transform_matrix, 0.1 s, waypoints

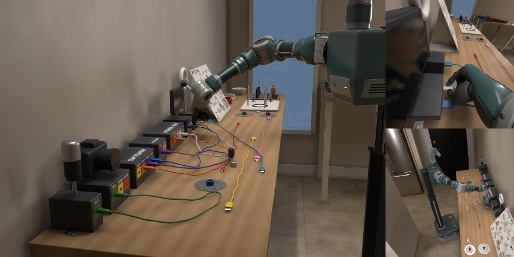R 491 -579 54, 38 -30 -87, -62 -78 0, 0, tips 8 43 121, 19 60 126, 7 45 63, -10 43 56, -22 42 51. Base. Camera 708 1235 454, -11 -97 -23, -99 12 -2
matrix: 0.687 -0.622 0.377 0.491 -0.542 -0.783 -0.304 -0.579 0.484 0.005 -0.875 0.054; gripper: 0.000; thumb: 0.008 0.043 0.121; index: 0.019 0.060 0.126; middle: 0.007 0.045 0.063; ring: -0.010 0.043 0.056; little: -0.022 0.042 0.051
base: 0.000 0.000 0.000

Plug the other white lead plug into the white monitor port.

matrix: 0.691 -0.609 0.389 0.494 -0.532 -0.793 -0.297 -0.580 0.490 -0.002 -0.872 0.054; gripper: 0.001; thumb: 0.008 0.040 0.121; index: 0.016 0.063 0.125; ring: -0.011 0.043 0.056; little: -0.022 0.042 0.050
base: 0.000 0.000 0.003
